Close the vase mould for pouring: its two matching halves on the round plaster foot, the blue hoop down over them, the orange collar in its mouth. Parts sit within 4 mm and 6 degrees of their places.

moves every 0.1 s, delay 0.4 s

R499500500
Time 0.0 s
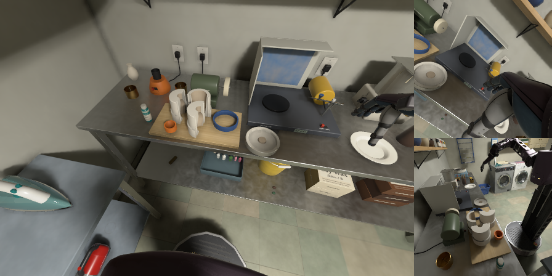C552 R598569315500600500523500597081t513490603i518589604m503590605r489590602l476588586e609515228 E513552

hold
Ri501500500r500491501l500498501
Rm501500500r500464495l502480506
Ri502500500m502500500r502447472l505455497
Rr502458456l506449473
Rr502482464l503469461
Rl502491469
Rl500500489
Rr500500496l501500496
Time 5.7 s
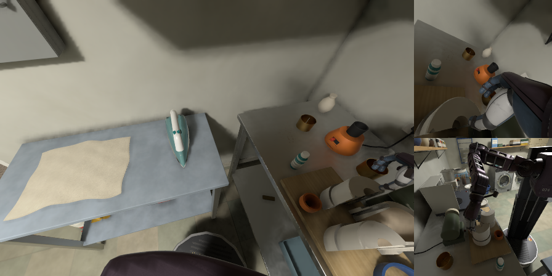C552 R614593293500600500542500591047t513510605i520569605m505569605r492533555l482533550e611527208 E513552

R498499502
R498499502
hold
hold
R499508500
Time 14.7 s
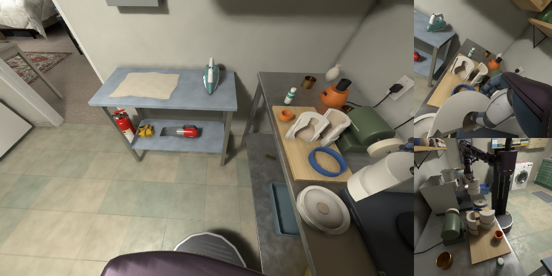C552 R609572293488599505532499595031t513516605i520559606m505560605r492536547l482535543e605517202 E513552

R484537500500490500500t503527491i498486496
R489537500499493500500t503526492
R493531500i499487496m500489496
R496523500500499500500
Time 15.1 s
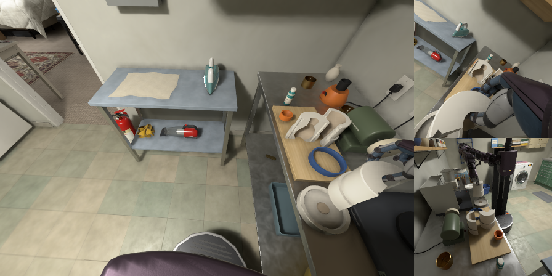C552 R600582292487599502510499599031t512516605i520559606m505560605r492536547l482535543e608523203 E513552

R498513499
hold
Rt503527491i498486496
hold
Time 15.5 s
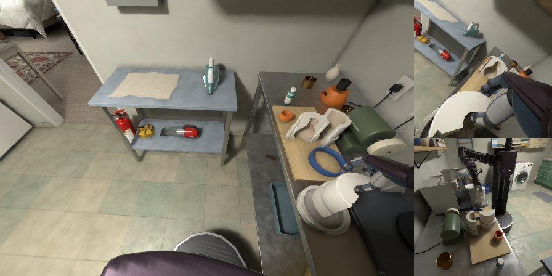C552 R596597292487599500502500600031t512516605i520559605m506560605r492536547l482535543e612529207 E513552

hold
Rt504530490i498485496m499487496
Rt504531489i498484495m499486496
Rt504532489
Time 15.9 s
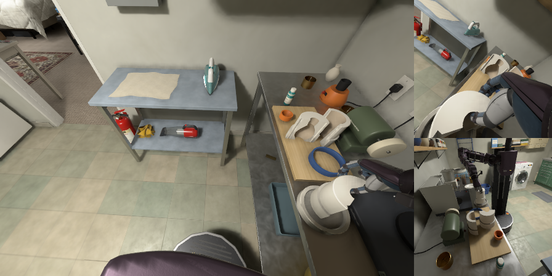C552 R596600292487599500502500600031t512516605i520559605m506560605r492536547l482535543e612531208 E513552

Rt504530490m499487496
Rt504529491i498485496
R499498500
Rt504527491i498486496m500488496
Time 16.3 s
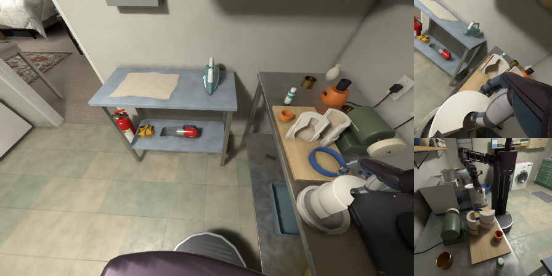C552 R596599292487599500502500600030t513516605i520559605m506560605r492536547l482535543e612531208 E513552

R498498500499500501500t503526492m500489496
R499498501499501505500
R499498501498501508500t503528491m500488496
R499498501498501509500t503530490i498485495
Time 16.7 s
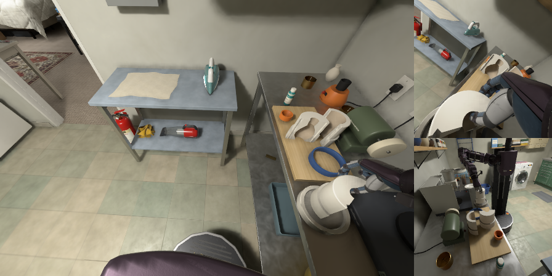C552 R596599292487599500502500600031t513516605i520560606m505560605r492536547l482535543e612531208 E513552

R499498501498501509500m500487496
hold
hold
hold
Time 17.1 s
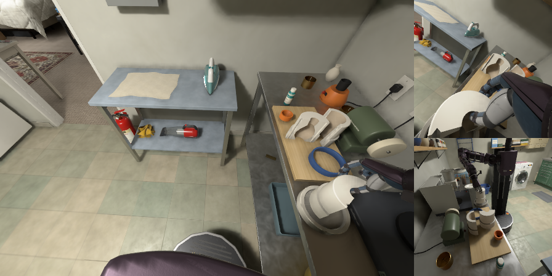C552 R596599292480598499503502600031t513516605i520560606m505560605r492536547l482535543e613531208 E513552

R499499500t503529491i499485496m499488496
R499502500499500501500
R499504501
R498505501499500501500t503528491i499486496
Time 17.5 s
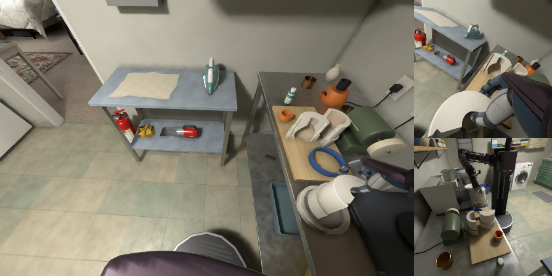C552 R596599292474596498503503600030t513516605i519559605m506560605r492536547l482535543e613533208 E513552

R498504501
R498504500t503527492m500489497
R499504500
R499504500
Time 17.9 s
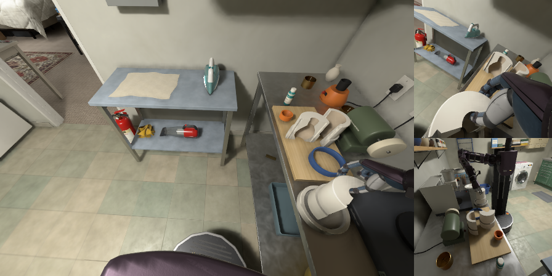C552 R596601292473596497503504600031t513516605i520559605m505560605r492536547l482535543e613534208 E513552

R499504500
R498504500t504526492i498487496
R498504500
R498502500
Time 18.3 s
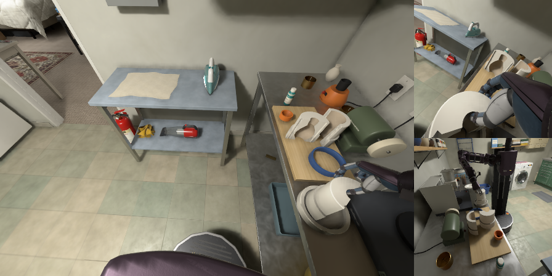C552 R596604292473596497503504600031t512516605i520559605m505560605r492536547l482535543e614535209 E513552

Rt504529491i499486496m500488496
Rt504531489i499485495m500487495
hold
R498501500t503528491i498486496m499488496
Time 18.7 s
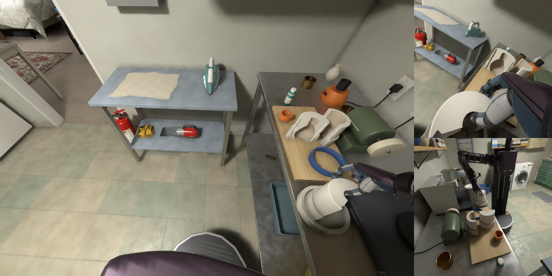C552 R596606292472596497503504600031t513516605i520559605m505560605r492536547l482535543e614536210 E513552

Rt501513498i499494499m499494499
Rt500499500i500501500m500501500
R499500501t500497500i500503500m500502500
R499499501t500496500i500504500m500504500
Rt500495500i500506500m500506500r500499502l500500501
Rt500498500i500504500m500504500r500498505l501498504
Rr500500504l500499503
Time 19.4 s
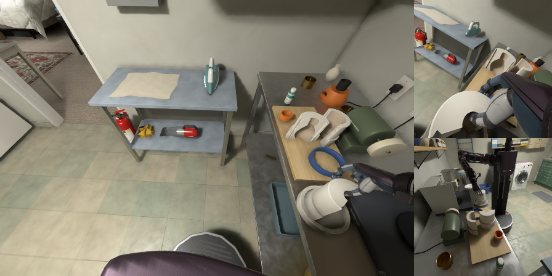C552 R596606292473596497503504600034t512514605i520561605m505561605r492536547l482535543e614536210 E513552

Rt500502500r500500502l500498504
Rt500499500i500503500m500503500r500500502l500500503
R499494500t500498500l500500501
R499487500m500503500l500500501
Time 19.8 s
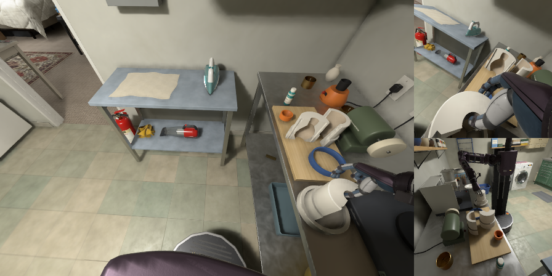C552 R596606292472596497503504600043t512510605i520566605m505566605r492534550l482534545e614537210 E513552

R498479500r500500502l500500501
R498473500
R498475500r500499502l501499502
R498481501l501499501
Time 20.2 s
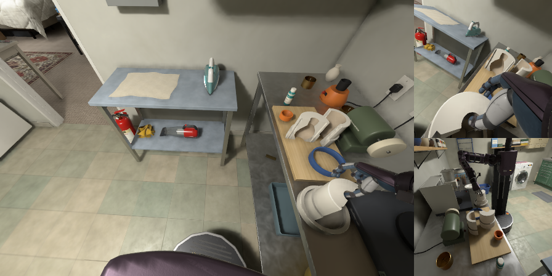C552 R596604292472596497503504600046t512510605i520569605m505569605r492534553l482534548e614536210 E513552

R499489501
hold
hold
hold
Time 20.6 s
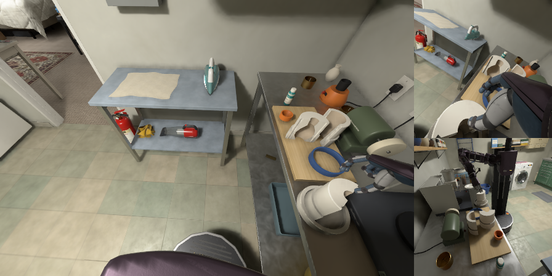C552 R596594292473596497503504600047t512509605i520569605m505570605r492534555l482533550e613532207 E513552

hold
hold
R499500501
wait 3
B505501503
B518502511
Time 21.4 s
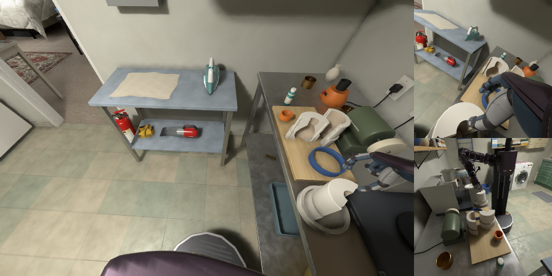C552 R596592292472596497503504600048t512509605i520569605m505570605r492533555l482533550e612531207 E513552

B533503521
B547505530
B556507535
B558507536
B556507535
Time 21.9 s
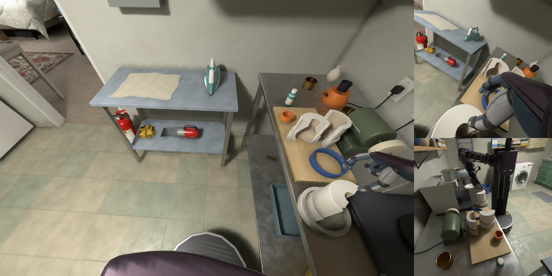C552 R596592293472596497503504600048t512509605i520569605m505570605r492533555l482533550e613532209 E513552

B548506530
B536504522
B520502513
hold
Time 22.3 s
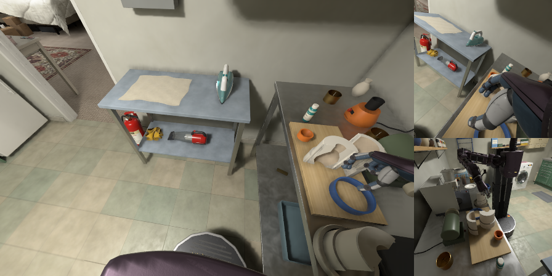C552 R596593293472596496503505600048t512509605i520569605m505570605r492533555l482533550e612532206 E513552

hold
hold
hold
hold
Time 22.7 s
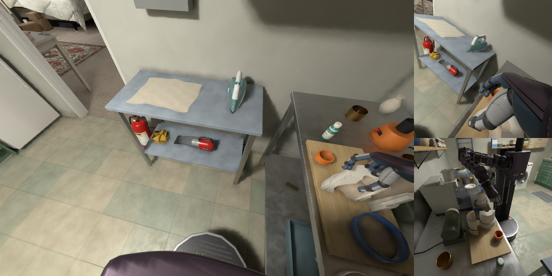C552 R596593292472596496503505600048t512509605i520569605m505570605r492533555l482533550e612531204 E513552

hold
hold
hold
E492499
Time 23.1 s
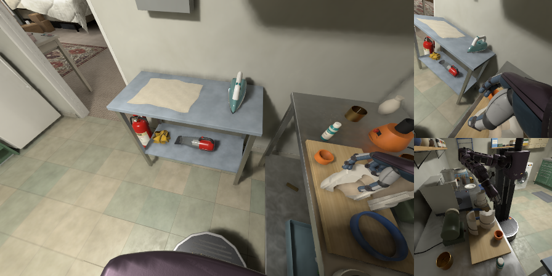C552 R596592293472596497503504600048t512509605i520569605m505570605r492533555l482533550e613532207 E513552

E470495
E437490
E403484
E376479
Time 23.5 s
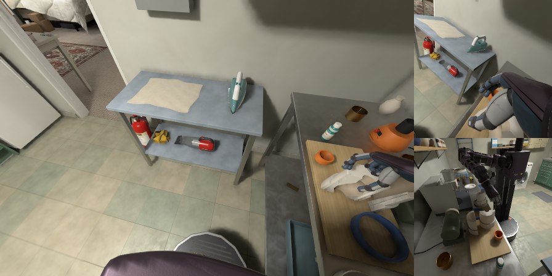C552 R596592292472596497503504600048t512509605i520569605m505570605r492533555l482533550e612532207 E513552

E363477
E365477
E383481
E414486
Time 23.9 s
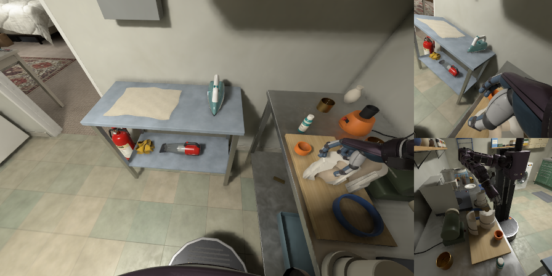C550 R582593310474596491483504598048t512509605i520569605m505570605r492533555l482533550e615532229 E502550

hold
hold
hold
hold
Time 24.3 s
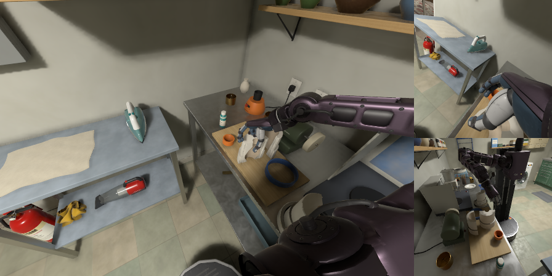C545 R528595340482596479433504574048t512509605i520569605m505570605r492533555l482533550e599534289 E470545

hold
hold
hold
R501500509501504500500
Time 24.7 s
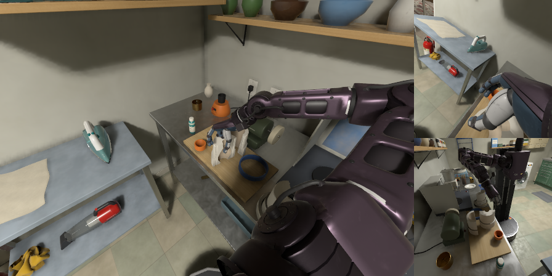C543 R509595343486596476422504562048t512509605i520569605m505570605r492533555l482533550e587534305 E460543

R504500519501508500500
R506500530501513501500
R508500537502516501500
R509499539503517500500
R508500537503516500500
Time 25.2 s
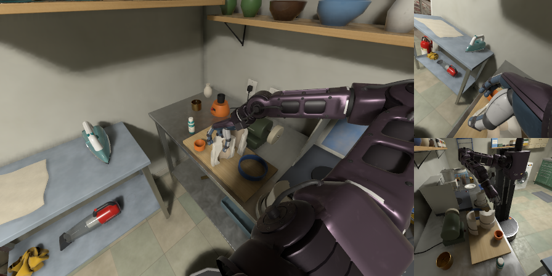C543 R509595345485596477424504564048t512509605i520569605m505570605r492533555l482533550e587535305 E460543

R505503527502512500500
R503505516501508501500
R501504507
R500501502501501500500
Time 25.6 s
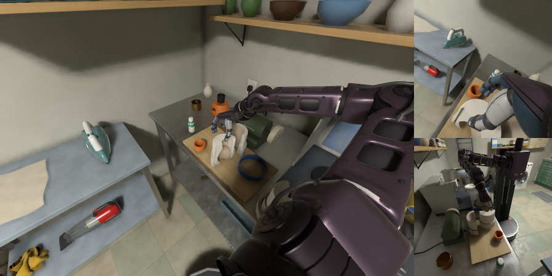C543 R513595360480597483439502580048t512509605i520569605m505570605r492533555l482533550e586537307 E460543

hold
hold
R498507499
R498515499
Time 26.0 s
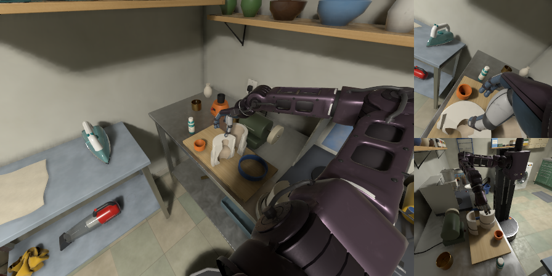C543 R514597367478596486447500585048t512509605i520569605m505570605r492533555l482533550e585540310 E460543

R499521499
R499522499
R499519499
R499515499
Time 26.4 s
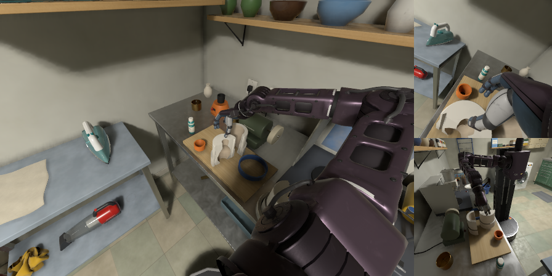C543 R514599367478597487447500585048t512509605i520569605m505570605r492533555l482533550e585540310 E460543

R499509499
hold
hold
hold
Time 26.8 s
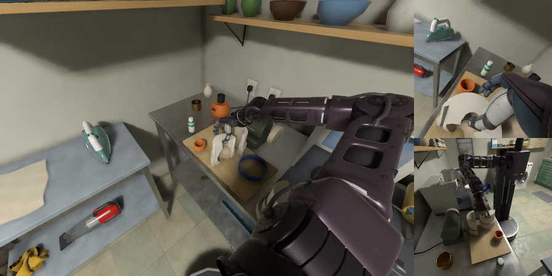C543 R514607367478597486447500585048t512509605i520569605m505570605r492533555l482533550e584544311 E460543

hold
Rt500505500i500494500m500494500
Rt500511500i500488500m500488500
Rt500512500i500488500m500488500
Rt500507500i499494500m500495500
Rt501508498i499496499m500497498
Rt502524493i498489497m499490496r500501498l500500498
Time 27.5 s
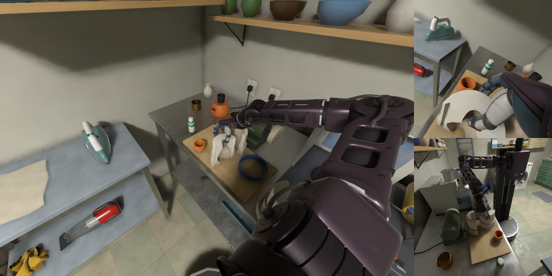C543 R514609367478597486447500585045t512510605i520568605m505568605r492533555l482533550e584545312 E460543

Rt504537485i498481494m499483493r500500497
Rt505539483i498479493m499481492l501500498
Rt505540482i497477492m499479491r500500498l501500498
Rr500500498
Rt504538483m500480492r500500498l500500498
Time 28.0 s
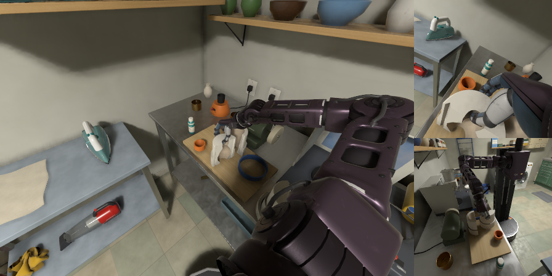C543 R514609367478597486447500585031t512517605i520560606m505561605r492534554l482533549e584545312 E460543

Rt504534486i498479493m501482493r499500498l500500498
Rt504531488i499481494m501483494r499500498
R499499499t503528491i499483495m500485495r500501498l500501498
R499492499t502526492i498485496m500487496
R499483499t501525492
R498470499t502524493i498487497m499488496r500501499l500501499
R499459499t503523494
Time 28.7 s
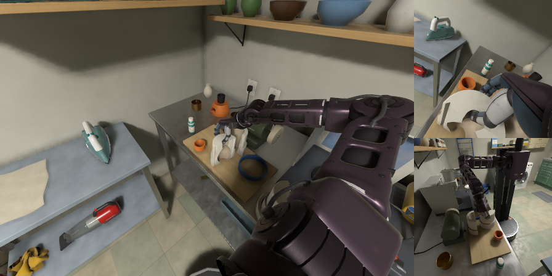C543 R514609367478597486447500585030t513517605i520560605m505560605r492533550l482533545e584545312 E460543

R499451499
R499448499t504524493r499501499l500501499
R499450499i498488497m500489496
R500455499t505527492i498487497m500488496
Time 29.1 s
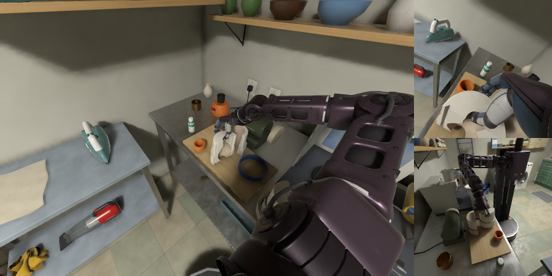C543 R514603367478597486447500585031t511517604i521559605m506560605r492535548l482534544e584542310 E460543

R499466499t505530490i498485496m500486495
R499476499t505531489i498484495
R499488499
Rt504530490i498485495
